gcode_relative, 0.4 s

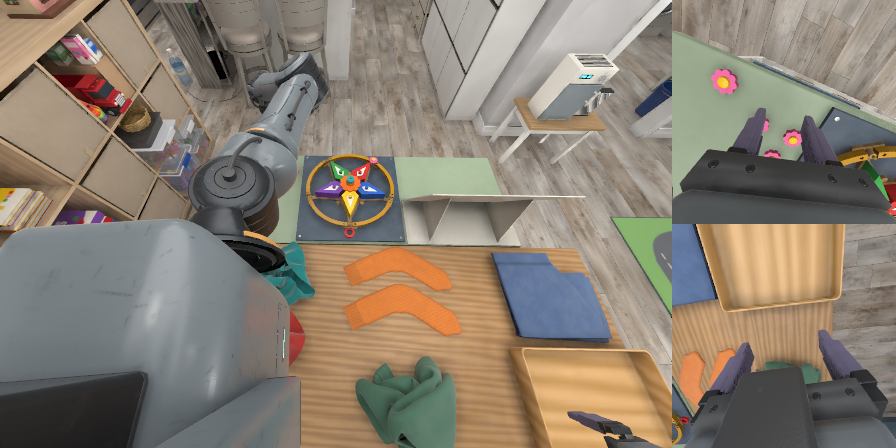R 628 -158 222, 14 2 -99, -2 -100 -2, 94. L -6 793 61, 0 0 -100, 99 12 0, 50. Base. Head 86 63. Camera 164 63 782, 3 45 -89, 100 -7 0

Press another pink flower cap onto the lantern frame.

T2 G91 G1 X-81.8 Y11.1 Z-11.5 A0.2 B-0.1 C7.8 S50.3
